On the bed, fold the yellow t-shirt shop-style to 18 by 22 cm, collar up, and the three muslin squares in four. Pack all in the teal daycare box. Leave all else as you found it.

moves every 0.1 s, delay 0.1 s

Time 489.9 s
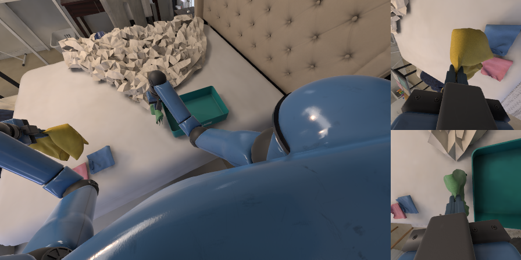C561 R442656373471596507588523541003e505634312 L334628315474587542534549420008e398632256

R516506505498500502500
R515506505498500502500
R515506504497499503500
R515507504497499502500
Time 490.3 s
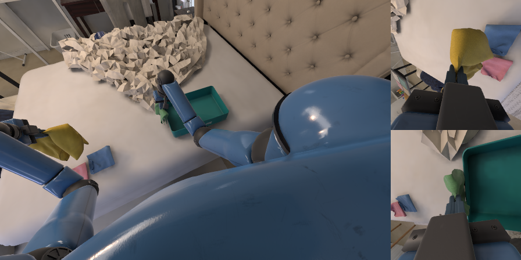C561 R449659375468595504587528540003e510636313 L334628315473587542534549420008e398632256

R514508504497500502500
R513509505497500502500
R513511504496499502500
R513512504496500502500
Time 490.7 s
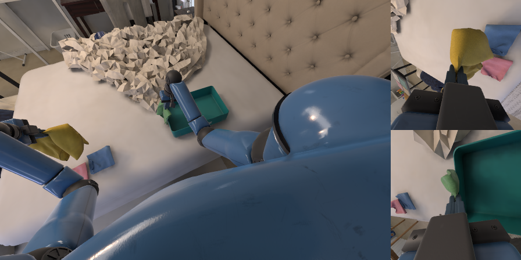C561 R455662377465594499586532539003e514637314 L334628315473587542534549420008e398632256

R513513504497500502500
R512513503497500502500
R511513503497500502500
R509514503497499502500
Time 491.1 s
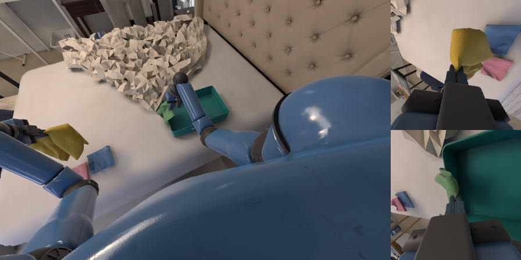C561 R461667378462592494585537538003e518638314 L334628315473587542534549420008e398632256

R508515503
R508515503498500501500
R508516502498500502500
R507516502498500502500
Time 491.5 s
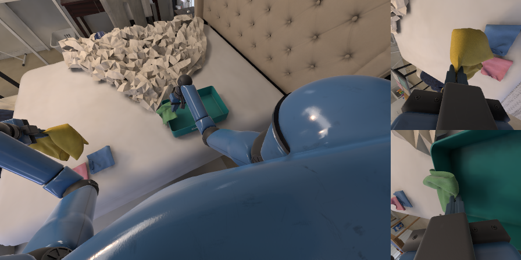C561 R464674380460591491584540537003e520639314 L334628315473587542534549420008e398632256

R507516502
R507516502499500501500
R508516503
R508516503
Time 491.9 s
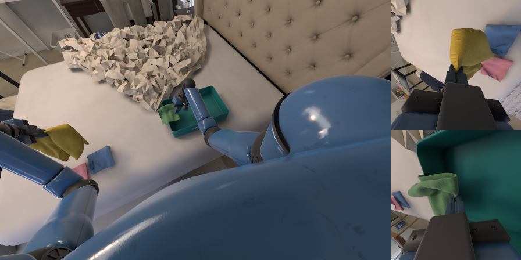C561 R467680381459590489583542536003e522639314 L334628315473587542534549420008e398632256

R508516503
R508516503
R509515503
R509514504
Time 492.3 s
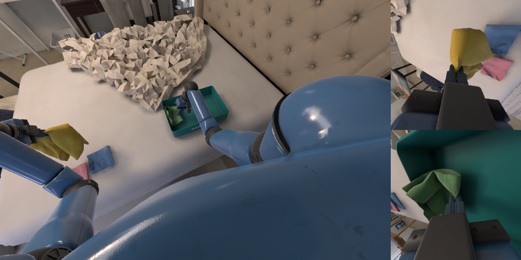C561 R471687382459590489583542536003e524640314 L334628315473587542534549420008e398632256

R510513504
R511511505500500499500
R513510505501500498500
R513509506501500498500
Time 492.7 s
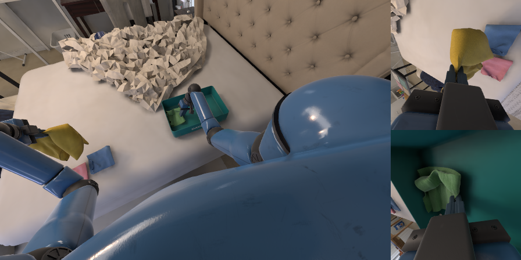C561 R476692384460591489583542536003e526640315 L334628315473587542534549420008e398632256

R513508505501500498500
R512506505501500498500
R509505503501500498500
R505503502
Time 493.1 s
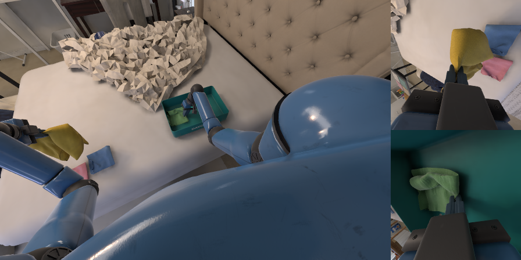C561 R481695386462592490585539537003e527640316 L334628315473587542534549420008e398632256

R503502501500500499500
hold
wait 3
R501502500
R503503501
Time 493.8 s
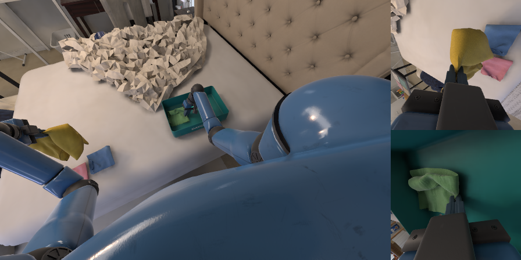C561 R482695386463593490585537537003e527639316 L334628315473587542534549420008e398632256

R504503502
R504502502500501500513
R503502501
R502502500500500500500
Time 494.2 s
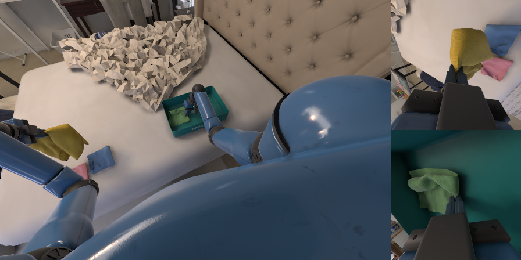C561 R483696387463593490585538536003e528639316 L334628315473587542534549420008e398632256

hold
hold
R500502501
hold
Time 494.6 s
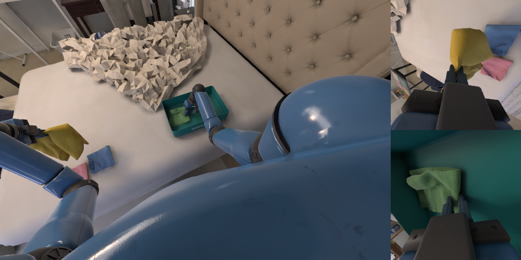C561 R484696387463592490585538536016e528640316 L334628315473587542534549420008e398632256

hold
R501502501
R504502502
R508501503
R511501504
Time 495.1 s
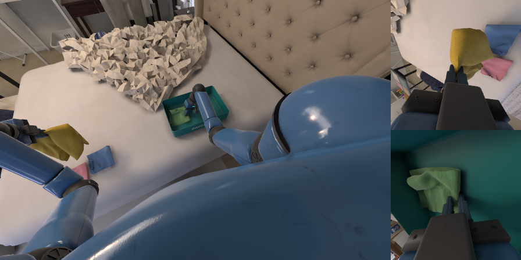C561 R484696387463592490585538536016e528639316 L334628315474587542534549420008e398632256

R513500506
R514497506
R514495506
R514491506
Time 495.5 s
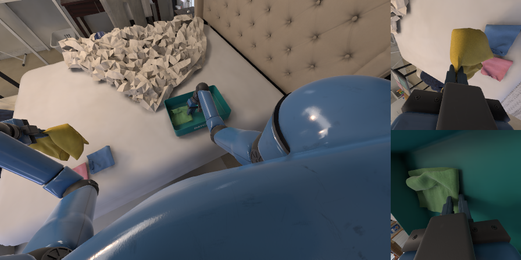C561 R490695389463592490585538536016e530639317 L334628315473587542534549420008e397632256

R514486506
R512481505
R510478504
R507479503
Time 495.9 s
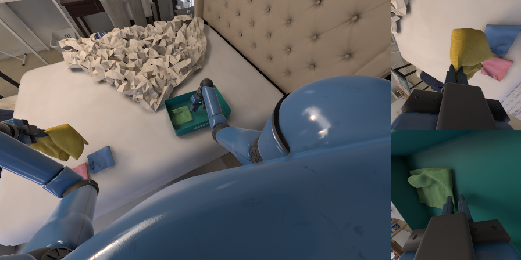C561 R496689392463592490585538536016e532638319 L334628315473587542534549420008e397632256

R505484502
R502492501
hold
R500501500
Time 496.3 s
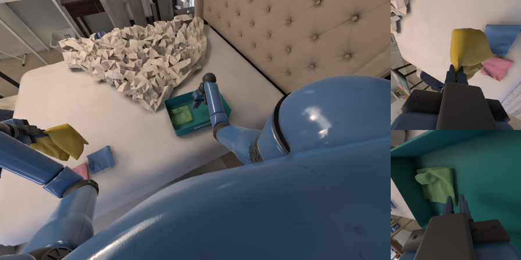C561 R498681393463593491585538536016e533638320 L334628315473587542534549420008e398632256

hold
hold
R501498501502500499500 L501500503
R502494501504500497500 L502499507500499499500
R505490502507500495500 L504498513499498499500
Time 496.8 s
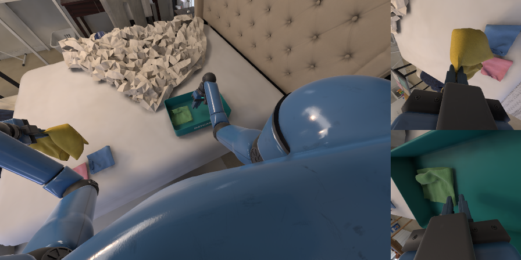C561 R498681393464593492585537537016e533638320 L334628315474587542534549420008e398632256

R507485503509500494500 L507497518498498498500
R510482504511499493500 L510496521499497497500
R513481504512499492500 L511496523499496497500
R515481504511499492500 L513496524499495497500
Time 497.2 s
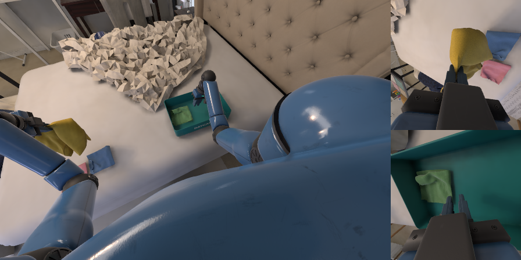C561 R501674394472596504588524541016e533640316 L337626323475589539538546420008e397629261

R517481504510499492500 L515496525500494496500
R519481504509498492500 L517496525500494496500
R520481504509497492500 L518496524500494496500
R520482504508497492500 L520495524501494496500
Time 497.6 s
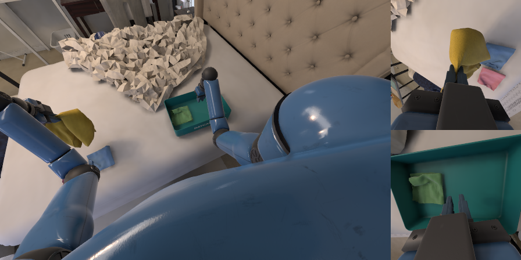C561 R509665396484597519589506545016e533642313 L344624334477590536547543423008e399625269

R522482505506497492500 L522496524501493496500
R525482505505497492500 L524496525501492495500
R529481505505496492503 L526496526502492494500
R533481505505496492500 L529495526503491493500
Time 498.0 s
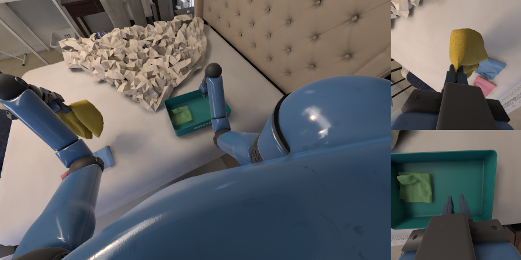C561 R519656398495596528586490549016e534642313 L353622345479592534558540429008e403621276

R537481504504496492505 L532495526504489493500
R539481503504495493500 L534496526504489492500
R540482504504495493506 L534496526504489492500
R540484503504495493500 L535495526504489492500
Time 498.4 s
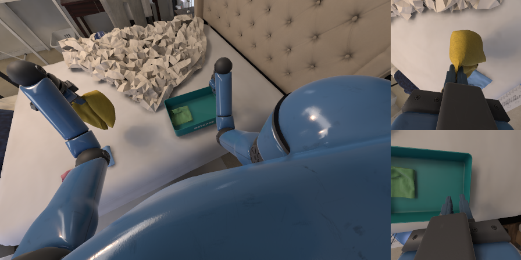C561 R534648400503594535581477554021e538641315 L367620356484592536572536441007e408619282

R538486502504495494500 L536496525504489491500
R536487501504496494500 L536497524504489491500
R533489500503496494504 L535496522504489492500
R531490500502496495500 L536497520503490492500
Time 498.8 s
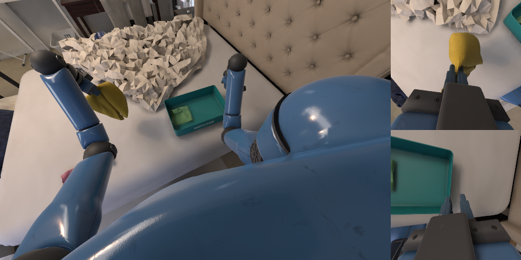C561 R551641401509591541574466558022e543641316 L383618367489591539585529456007e415616288

R530492499502496495500 L537497519502491491500
R530492498501496494500 L538497517502490491500
R530493498501496494503 L539497515502490490500
R529493498501496494500 L541497514502491490500
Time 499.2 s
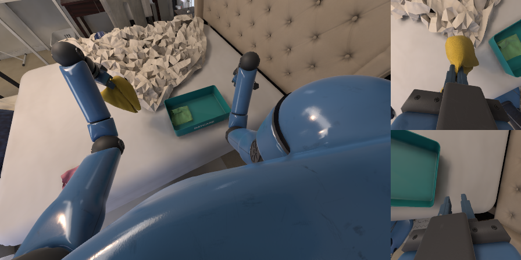C561 R565636400514589544567459562026e548640316 L399616376495591541594519470007e422614292

R527493498500496494500 L541497513501491490500
R526494498500497495500 L542498513501491490500
R524496498500497495503 L542498512501491490500
R521496497499497495500 L543498511501492490500
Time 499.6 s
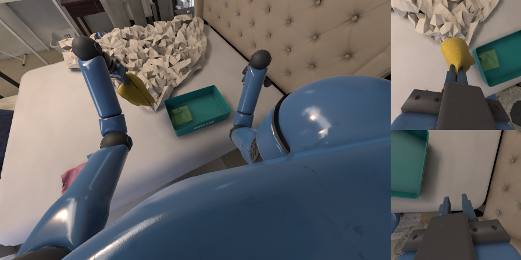C561 R577633399518587545560454566029e553639317 L417615382502591542599505484007e429612296

R519496497499497496500 L542498511501493489500
R517497498500497497500 L541499511501493489500
R515498499500498497500 L541499510501493489500
R513498499500498498500 L543499509502493489500
